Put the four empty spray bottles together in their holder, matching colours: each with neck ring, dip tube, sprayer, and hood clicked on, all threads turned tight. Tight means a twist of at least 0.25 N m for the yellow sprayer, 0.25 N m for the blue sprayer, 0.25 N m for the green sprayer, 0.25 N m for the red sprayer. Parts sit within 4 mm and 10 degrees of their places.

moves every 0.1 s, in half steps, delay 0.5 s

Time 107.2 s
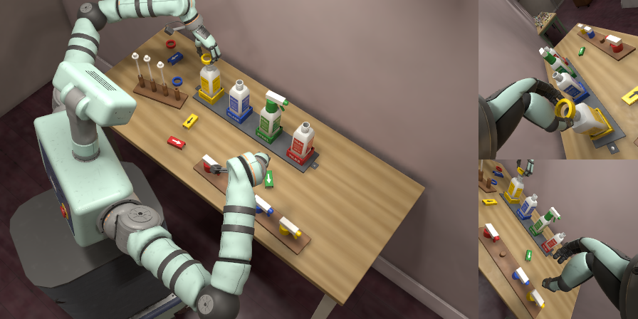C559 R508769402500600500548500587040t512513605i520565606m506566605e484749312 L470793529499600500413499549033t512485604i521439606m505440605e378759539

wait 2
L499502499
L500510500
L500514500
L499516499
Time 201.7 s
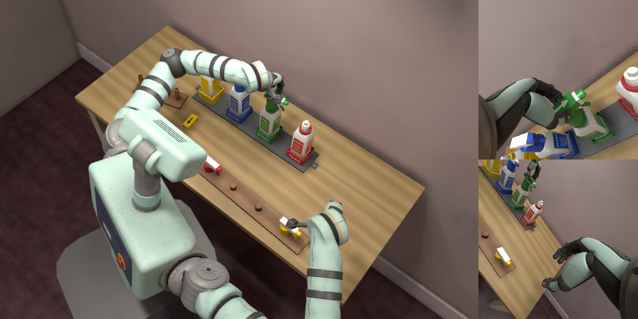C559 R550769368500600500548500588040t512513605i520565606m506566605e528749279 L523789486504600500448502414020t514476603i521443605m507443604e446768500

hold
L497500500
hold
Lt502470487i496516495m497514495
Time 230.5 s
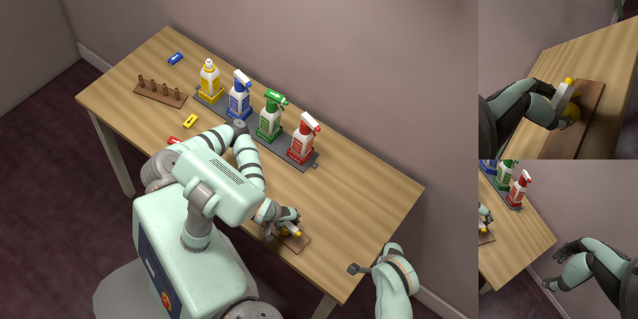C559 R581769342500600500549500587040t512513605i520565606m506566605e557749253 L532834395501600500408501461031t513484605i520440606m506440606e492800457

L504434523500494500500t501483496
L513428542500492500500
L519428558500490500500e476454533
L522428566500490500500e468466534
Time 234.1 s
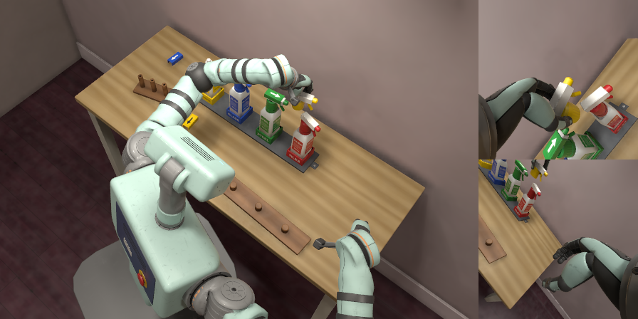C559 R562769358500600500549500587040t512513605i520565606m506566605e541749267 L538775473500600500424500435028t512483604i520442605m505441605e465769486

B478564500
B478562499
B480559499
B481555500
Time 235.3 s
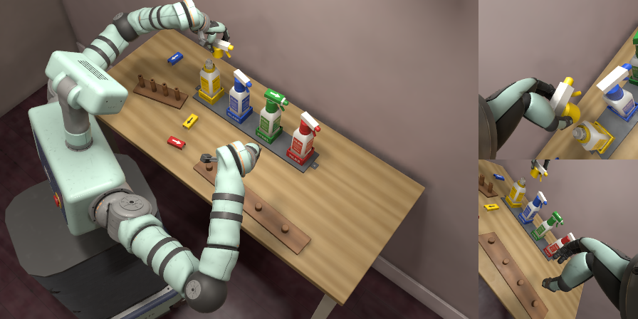C559 R500769410500600500549500587040t512513605i520565606m506566605e479749319 L477775526501600499424500435028t513483604i520442605m506441605e404769538

hold
hold
hold
hold
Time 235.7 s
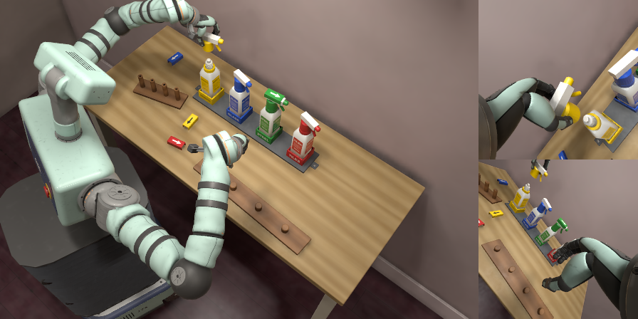C559 R494769416500600500549500587040t512513605i520565606m506566605e470749326 L470775531501600499424500435028t513483604i520442605m506441605e396769545

hold
hold
L497500497
L495516494
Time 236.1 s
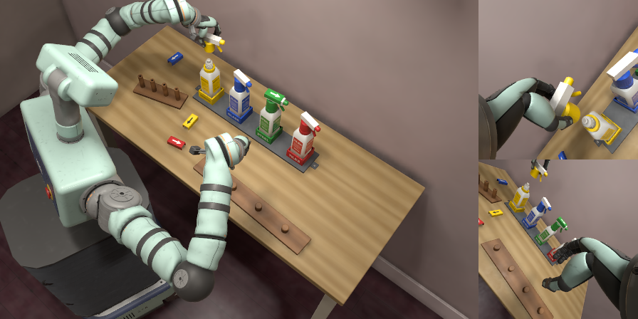C559 R495769415500600500549500587040t512513605i520565606m506566605e470749326 L471775530500600500424500435028t513483604i520442605m506441605e396769545

L492532491
L492538491500498500500
L495534494
L496518498
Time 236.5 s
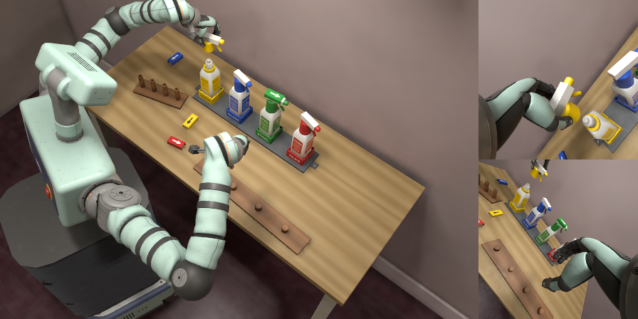C559 R494769415500600500549500587040t512513605i520565606m506566605e470749326 L471775530500600500424500435028t513483604i520442605m506441605e396769545

L496504498
hold
hold
hold
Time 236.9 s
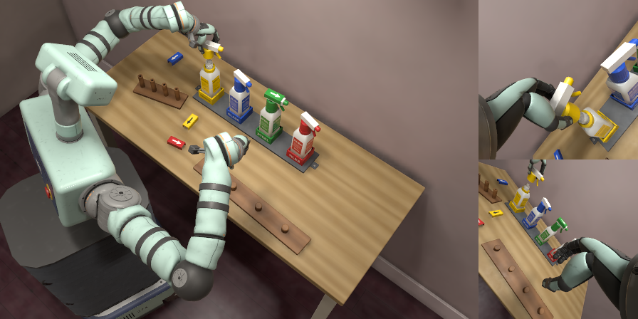C559 R494769415500600500549500587040t512513605i520565606m506566605e470749326 L470782529500600500425500434028t513483604i520442605m506441605e395772546

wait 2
L500504503501500499500
L500512506
L497518503
L497522500e500528497
L497522500t500482496
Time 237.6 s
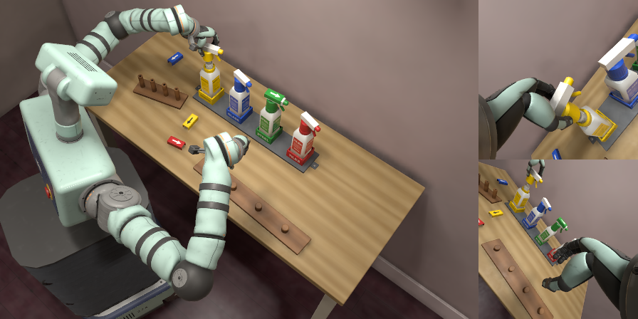C559 R494769415500600500549500587040t512513605i520565606m506566605e470749326 L470784529500600500425500434028t513483604i520442605m506441605e394774546

L497520500
L497516500
L497514500
L499510499
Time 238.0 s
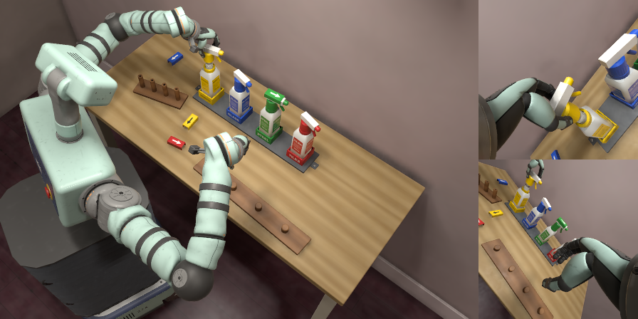C559 R494769415500600500549500587040t512513605i520565606m506566605e470749326 L470787529501600500425501434028t513483604i520442605m506441605e394776546

L499506499500502500500
L497502500500518500500
L497500500500540500500
L497500500500564500500e485550495
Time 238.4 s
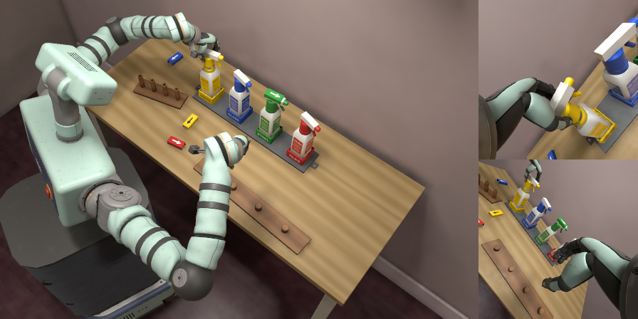C559 R494769415500600500549500587040t512513605i520565606m506566605e470749326 L470792530501600500425501434028t512483604i520442605m506442605e393781546

L497500500500584500500
L497500500500592500500e493546490
L496500501500588500500
L497500500499572499500
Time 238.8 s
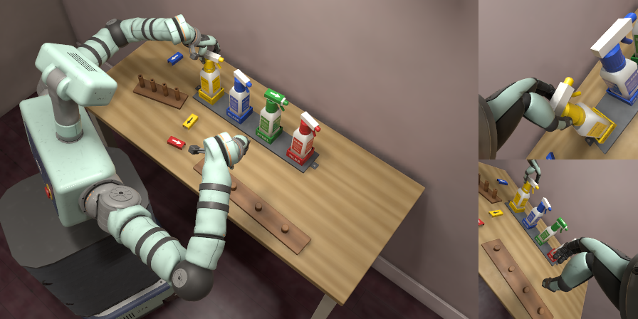C559 R494769415500600500549500587040t512513605i520565606m506566605e470749326 L471794529501600500421501438028t512483604i520442605m506442605e392783546

L497500500499554499500
L497500500500530500500
hold
hold
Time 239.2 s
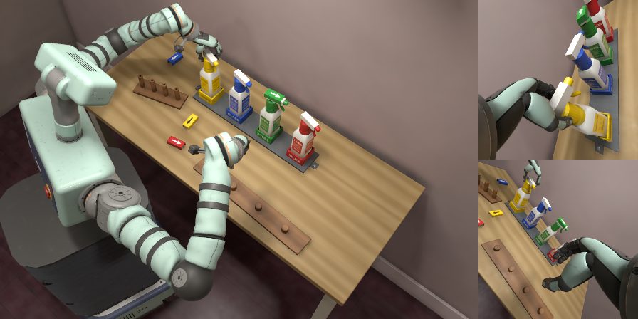C559 R494769415500600500549500587040t512513605i520565606m506566605e470749326 L470794529500600500400500491028t512483604i520442605m506442605e390792545

Lt501486497i499506499m500507498
L497498500t500495500i500502500m500502500
Lt500501500i500499500m500499500
L497496500t500501500i500499500m500499500
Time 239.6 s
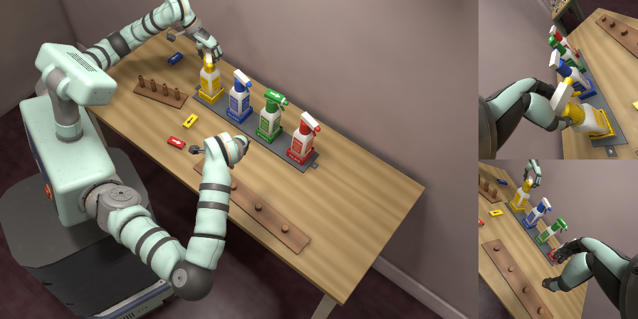C559 R494769415500600500549500587040t512513605i520565606m506566605e470749326 L470794529501600500405501531028t512483604i520442605m506442605e391794544

L497494500t500502500i500498500m500498500
L497492500499500499500t500502500i500498500m500498500
L494480500496500487500t500505500i500494500m500494500e499516496
L492470500493500474500i500493500m500493500
L490468501490500468500i500494500
L491470502489500470500t500501500
L490478504489500470500
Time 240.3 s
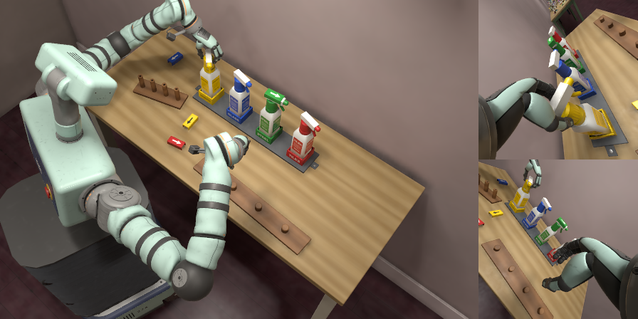C559 R494769415500600500549500587040t512513605i520565606m506566605e470749326 L470794529501600500405501532033t513485605i520440605m506440605e391794544

L494486508490500471500
L518494532494496481500
L548498551499492493500e538498482
L573498518500490500500e561488475
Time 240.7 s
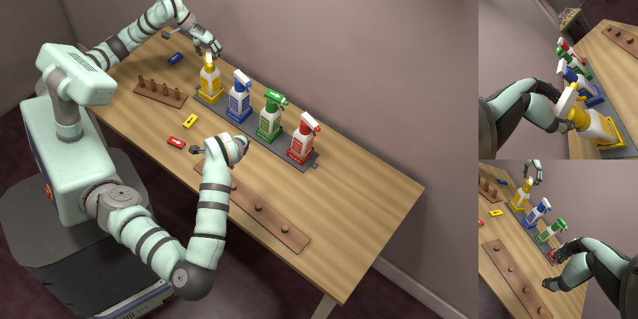C559 R494769415500600500549500587040t512513605i520565606m506566605e470749326 L470789529517599495407517531044t512490605i520433605m506433605e388799543

L578498468500490500500e565490468
L545498427501490499500e541506471
L501496408501490499500e512518481
L457494425501490499500e485522498
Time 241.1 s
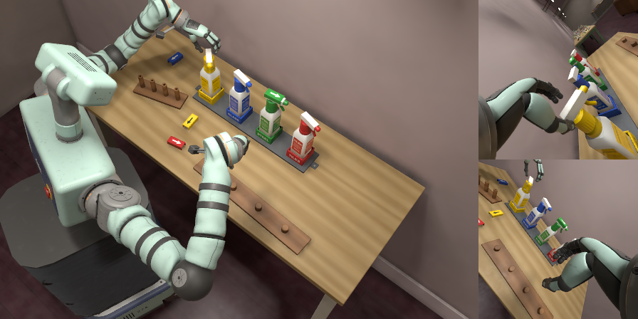C559 R494769415500600500549500587040t512513605i520565606m506566605e470749326 L471785533535593489412537529045t512490605i520432605m506432605e387806541

L427496461500490500500e458520513
L419500503499492501500e443514524
L427500538499492501500t501502500e439510525
L455500567499490501500e455504519
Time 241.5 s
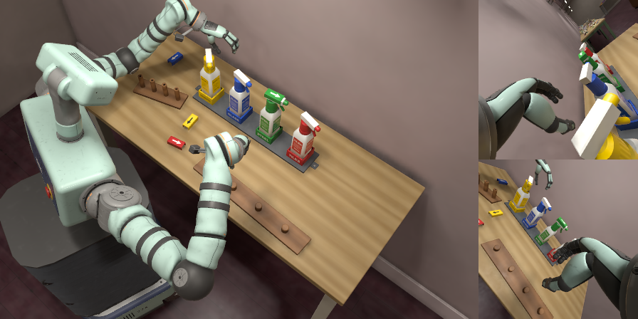C559 R495769415500600500549500587040t512513605i520565606m506566605e470749326 L485786529536593491410537522045t512490605i520432605m506432605e397805535

L486500583500490500500t499503500e478498512
L523498576500492500500e513490499
L556498557501490501500e542484490
L575498521501490501500e559484479
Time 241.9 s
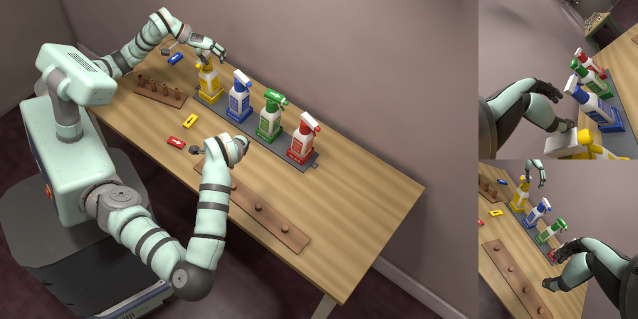C559 R494769415500600500549500587040t512513605i520565606m506566605e470749326 L473785519537593494409538515043t512488605i520432605m506432605e389809537

L577498484501490499500t498497500
L558498448501490499500
L530498425501490499500
L490496420501490499500t502496500
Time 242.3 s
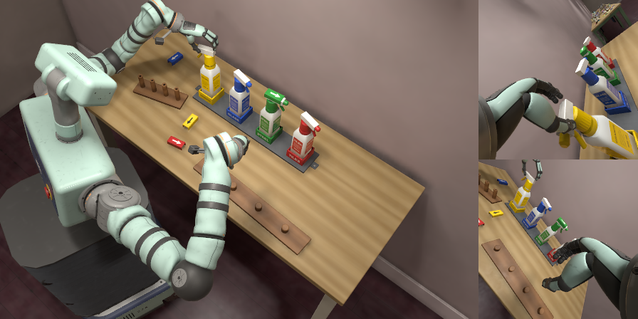C559 R494769415500600500549500587040t512513605i520565606m506566605e470749326 L470786535538593496408538509047t514492605i520432605m506432605e385809540

L456496430500490497500t503496500e492522491
L430498461499490499500t504500500e471524504
L417500494499490501500t504504500e452518519
L426498534500492500500t502505500e445510525
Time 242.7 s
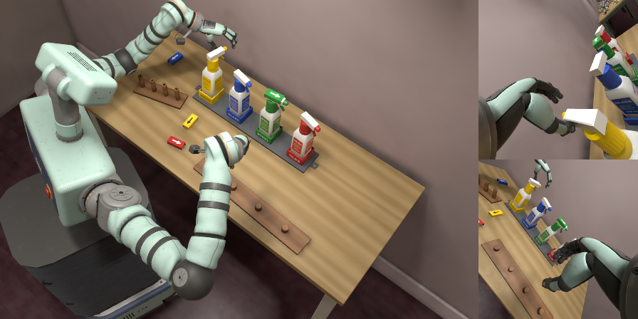C559 R495769415500600500549500587040t512513605i520565606m506566605e470749326 L485786534537593499407537502047t510492605i520432605m506432605e396806535

L447498566500492500500t500503500e449506521
L484500581499490501500e475500511
L520500579499490501500t498502500e504494502
L554500557501490501500t497500500e535488491
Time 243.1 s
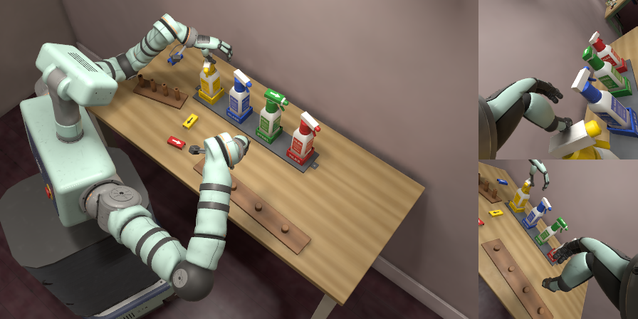C559 R495769415500600500549500587040t512513605i520565606m506566605e470749326 L478786520538593503408538495040t512485604i520432605m506432605e394810534

L574498528501490499500e556484482
L574498487501490499500t498497500e561488475
L562498452501490499500t499497500e557492468
L531494427501490499500e541502468
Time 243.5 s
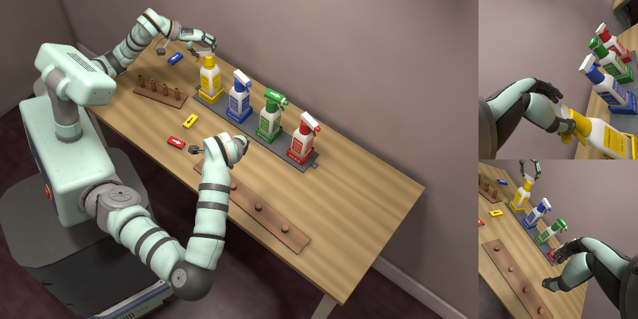C559 R494769415500600500549500587040t512513605i520565606m506566605e470749326 L468786532538593505408538488045t515490604i520432605m506432605e385811538

L503492422500490500500t503497500
L501480459496494514500t504497500
L507468502493498528500t504500500
L484478515491500532500t502501500
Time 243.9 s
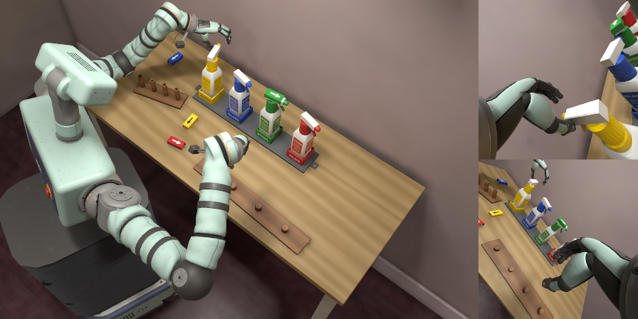C559 R494769415500600500549500587040t512513605i520565606m506566605e471749326 L482787539536593507409537481047t511492604i520432605m506432605e394808535

L450494510490500531500t500501500
L435502505491500529500
L438502502493500528500
L460500501495500518500
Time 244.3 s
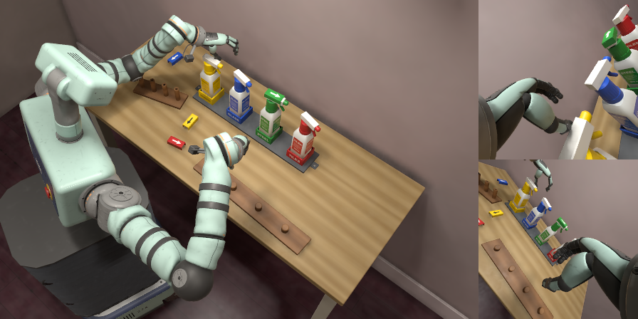C559 R494769415500600500549500587040t512513605i520565606m506566605e470749326 L486785526531595509409533475044t512489604i520432605m506432605e403806530

L484498501
hold
hold
hold
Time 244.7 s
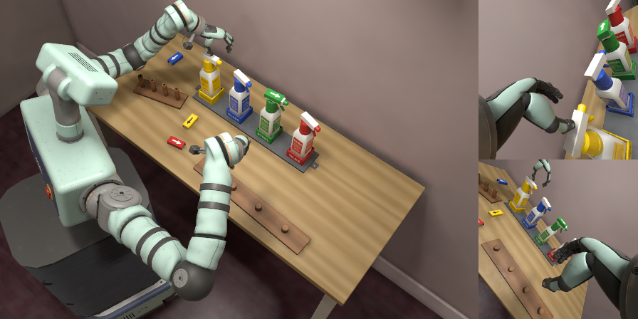C559 R495769415500600500549500587040t512513605i520565606m506566605e470749326 L478784528508600503404509474044t513489604i520432605m506432605e404797534

hold
hold
hold
L497508500500510500500
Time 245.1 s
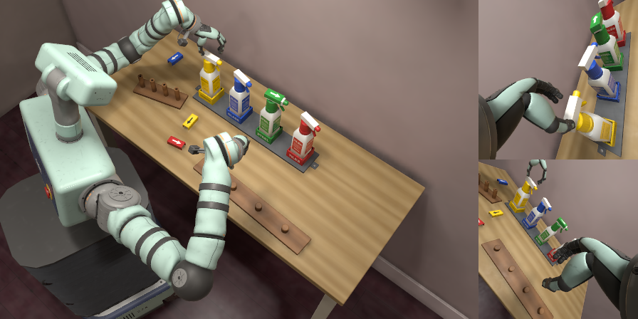C559 R494769415500600500549500587040t512513605i520565606m506566605e470749326 L473784528500600500404500474044t513489604i520432605m506432605e401794538

L496520498500516500500
L496524498500512500500e501530486
L497518500e504526486
L497512500500506500500
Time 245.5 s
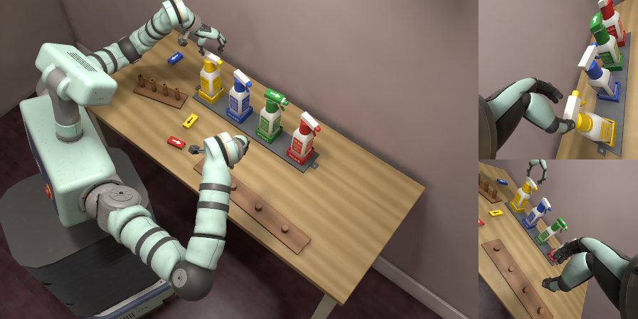C559 R494769415500600500549500587040t512513605i520565606m506566605e470749326 L473784528500600500404500474044t513489604i520432605m506432605e401793538

L496506498500514500500
L497502497500524500500
L497498497500532500500
L495496497500536500500
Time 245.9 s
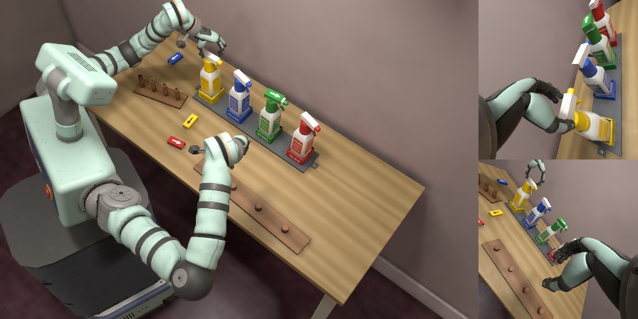C559 R494769415500600500549500587040t512513605i520565606m506566605e470749326 L473788528500600500402500481044t513489604i520432605m506432605e401798536

L495496497500536500500e509504492
L495496497500536500500
L495498497500536500500t498501500
L495498497500536500500
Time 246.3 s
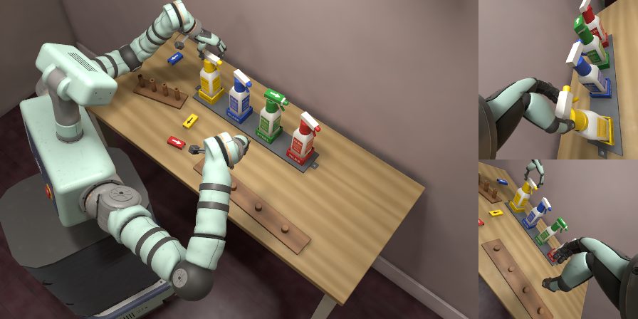C559 R494769415500600500549500587040t512513605i520565606m506566605e470749326 L473791528500600500400500492044t513489604i520432605m506432605e401801535

L495496497500538500500
L492496497500538500500t496500500e510492493
L492498497500538500500t494500500e512492492
L493498495500538500500t493500500e508486500
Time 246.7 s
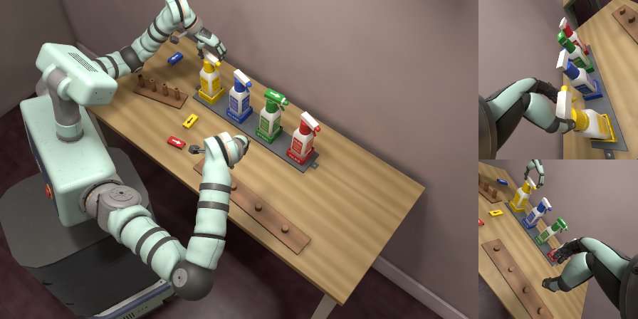C559 R494769415500600500549500587040t512513605i520565606m506566605e470749326 L472791527500600500402500519045t514490604i519431605m506432605e402801534

L493496495500536500500t491500500i504504500e501480510
L492496497500524500500t490500500i505504500e498484510
L493498495500512500500t491498500i505501501m500501500
L495498497t493491499i504504500m500504499
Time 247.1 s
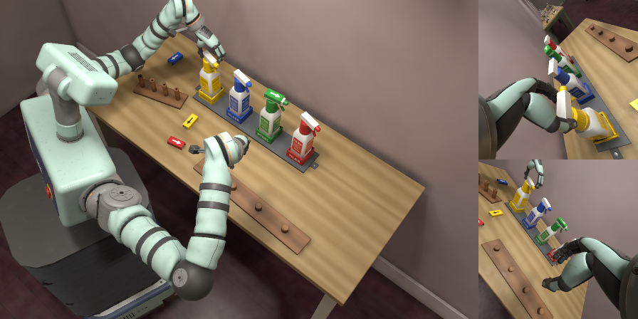C559 R495769415500600500549500587040t512513605i520565606m506566605e470749326 L472791527500600500411500545046t517490604i518430605m506432605e403800534

Lt495485498i503508500m500507499
L496496498500500500500t495482497i503510499m500508498
hold
L496496496t494484497i503512499m500505499
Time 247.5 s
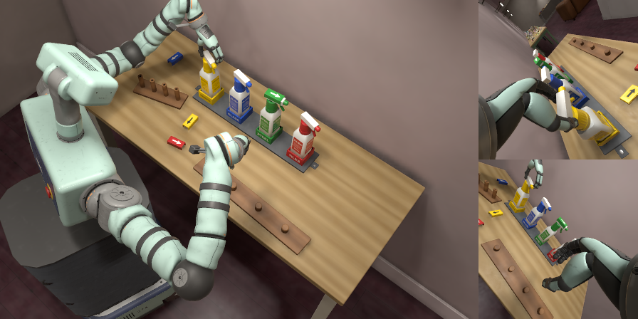C559 R495769415500600500549500587040t512513605i520565606m506566605e470749326 L471791527500600500423500563047t519490605i516429605m505432605e403796535

Lt494490499i503510500m500501501
Lt493493499i504508500m500499501
Li504509500e495492507
Lt493494499i504508500m500498500e479476524
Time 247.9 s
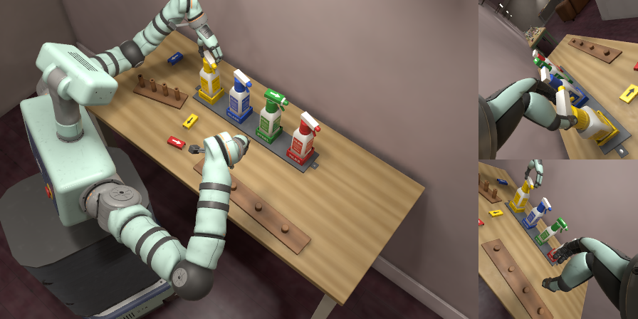C559 R494769415500600500549500587040t512513605i520565606m506566605e470749326 L471791527500600500422500563040t520486605i516428605m505438604e403796536

Le467464535
Lt493495499i504507500e465456536
Lt493496500i504506500m500498501e466450534
Lt493497500e467444529
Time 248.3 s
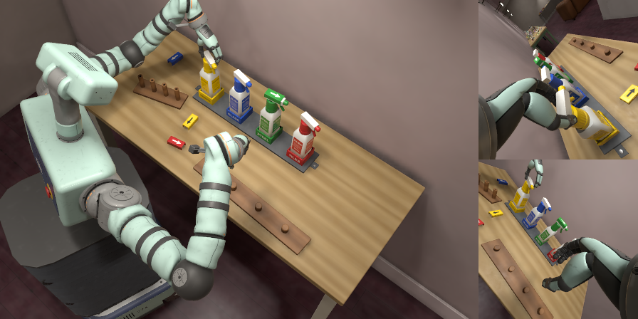C559 R494769415500600500549500587040t512513605i520565606m506566605e470749326 L471791527500600500422500563039t520486605i516428605m505440604e403796536

Lt493497500i504505500e473452521
Lm501498500
hold
Lt493497499
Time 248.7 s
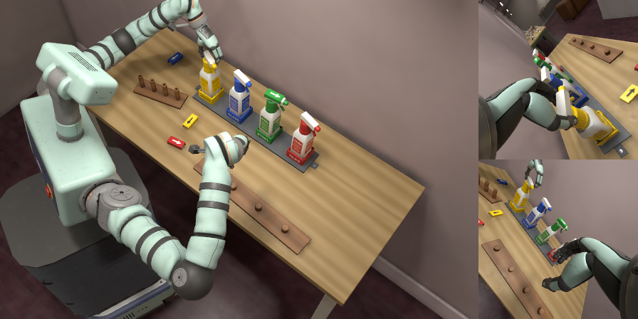C559 R494769415500600500549500587040t512513605i520565606m506566605e470749326 L471791527500600501422500563041t520487604i516428605m505439604e396789543

hold
Lt493497500i502504500
L496496496500492500500t493498500m500499500
L496496493500476500500t493501500i502502500m500496500
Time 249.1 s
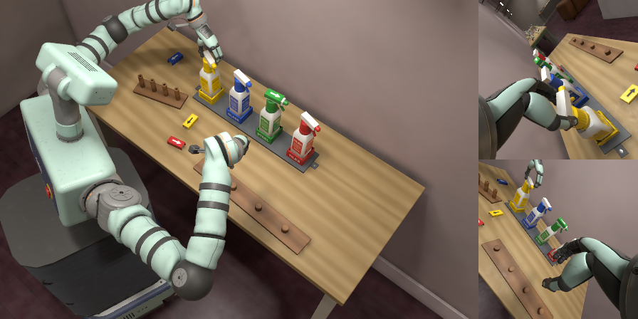C559 R494769415500600500549500587040t512513605i520565606m506566605e470749326 L471790527500600500422500562043t520488605i516428605m505437605e390780547

L496496496500466500500t494504500i502501500m500493500
L497496497500464500500i501500500
L500492500500464500500t497504500i502500500m500496500
L501488501499462499500t499502500i502500500
L500476500499474499500
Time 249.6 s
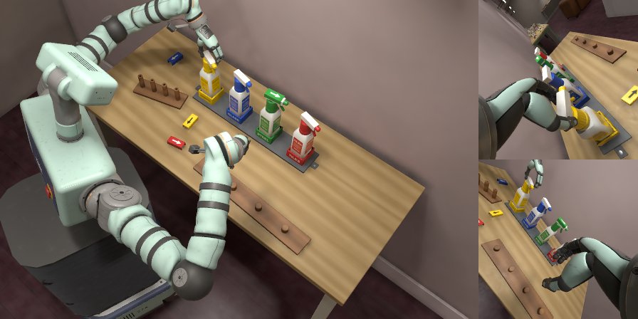C559 R494769415500600500549500587040t512513605i520565606m506566605e470749326 L471790527500600500418500558043t518488605i516429605m505436605e390780548

L497462500
L489454488500502500500
L479452473500508500500
L466468456500510500500
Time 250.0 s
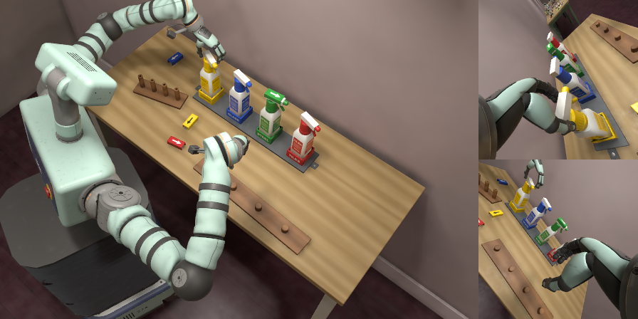C559 R494769415500600500549500587040t512513605i520565606m506566605e470749326 L471790527500600500406500533050t513493605i519429605m505429605e386778549

L454496437500510500500
L455534438500512500500
L462564451499514501500
L471584462499514501500
